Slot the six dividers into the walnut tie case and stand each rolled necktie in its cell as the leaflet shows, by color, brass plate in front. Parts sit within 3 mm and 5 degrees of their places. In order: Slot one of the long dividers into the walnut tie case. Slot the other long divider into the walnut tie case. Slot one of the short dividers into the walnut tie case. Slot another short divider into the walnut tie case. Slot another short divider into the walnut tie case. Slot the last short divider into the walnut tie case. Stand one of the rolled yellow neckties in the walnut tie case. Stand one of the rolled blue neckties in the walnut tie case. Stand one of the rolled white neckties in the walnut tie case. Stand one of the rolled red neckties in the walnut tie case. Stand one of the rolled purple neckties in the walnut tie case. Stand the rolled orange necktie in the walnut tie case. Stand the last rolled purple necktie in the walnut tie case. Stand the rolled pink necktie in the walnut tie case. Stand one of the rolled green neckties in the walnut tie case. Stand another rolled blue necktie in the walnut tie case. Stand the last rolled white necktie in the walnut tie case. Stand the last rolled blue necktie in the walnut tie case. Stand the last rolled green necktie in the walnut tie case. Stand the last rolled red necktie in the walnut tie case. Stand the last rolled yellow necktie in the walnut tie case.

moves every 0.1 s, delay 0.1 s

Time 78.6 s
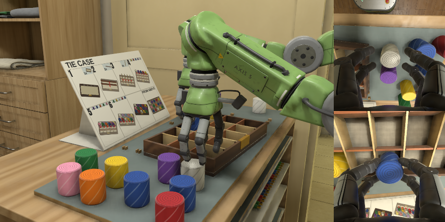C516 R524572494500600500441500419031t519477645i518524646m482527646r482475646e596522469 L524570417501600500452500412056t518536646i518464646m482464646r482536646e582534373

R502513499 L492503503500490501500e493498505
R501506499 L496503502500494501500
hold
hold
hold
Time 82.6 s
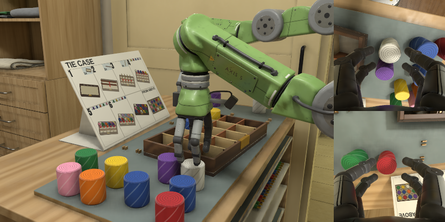C516 R527569557499600500441499419050t519467646i518533646m482533646r482467646e585503503 L520571419500600500464500407056t518536646i518464646m482464646r482536646e579533375

R501502499
hold
hold
hold
hold
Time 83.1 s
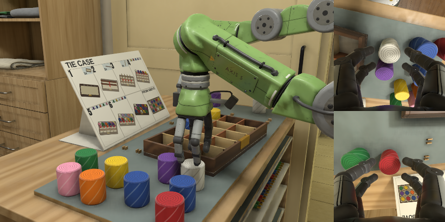C516 R527571558498600501441500419050t519467646i518533646m482533646r482467646e585503504 L520571419500600500464500407056t518536646i518464646m482464646r482536646e579533375

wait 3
L501503498
L500508498
L500514499501500500500e501505499
R500499498 L500517499e502504498
L500515499
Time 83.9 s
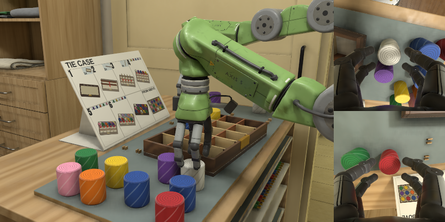C516 R527571558498600501441500419050t519467646i518533646m482533646r482467646e585503504 L520574418500600500464500407056t518536646i518464646m482464646r482536646e580535375

L500509499
hold
hold
hold
hold
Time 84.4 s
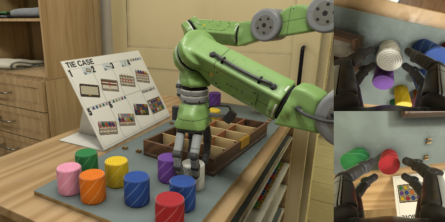C516 R527571558498600501441500419050t519467646i518533646m482533646r482467646e584503504 L520579418500600501464501407056t518536646i518464646m482464646r482536646e580536374

hold
L501500498
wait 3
Lt500496500i500505500m500505500r500495500
L501500499
L501501499t500496500
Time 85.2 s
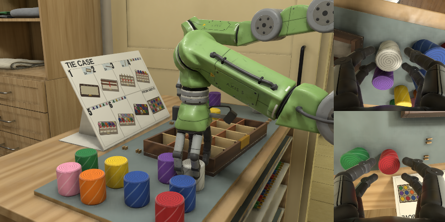C516 R527571558498600501441500419050t519467646i518533646m482533646r482467646e584503504 L520579418500600501464501407053t518534646i518466646m482466646r482534646e581536374

Lt500496500i500504500m500505500r500495500
L500501499t500496500i500504500r500495500
Lt500496500i500504500m500504500
L501501499t500496500i500504500m500504500r500496500
L501499499t500496500i500504500m500499500r500501500
